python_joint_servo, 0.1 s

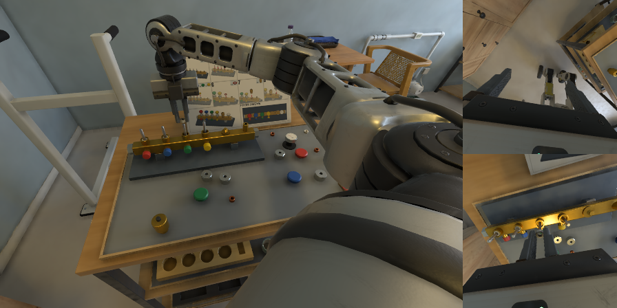R joints 85 47 -77 75 -96 98 -118, 530 -314 959, 0 0 -100, -57 -82 0, 15. L joints -25 125 38 115 122 -83 43, 364 275 1073, 0 0 -100, 0 -100 0, 110. Torso joints 391. Base. Head -47 43. Camera 97 -60 1269, 50 -53 -69, -73 -69 0
right.servo_j([1.475, 0.820, -1.335, 1.309, -1.678, 1.714, -2.057])
right.gripper.move(0.015)
left.servo_j([-0.437, 2.188, 0.667, 2.015, 2.130, -1.457, 0.746])
left.gripper.move(0.110)
torso.move(0.391)
base.move(0.000, 0.000, 0.000)
head.move(-0.814, 0.756)

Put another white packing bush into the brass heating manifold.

right.servo_j([1.458, 0.821, -1.340, 1.311, -1.685, 1.694, -2.057])
right.gripper.move(0.012)
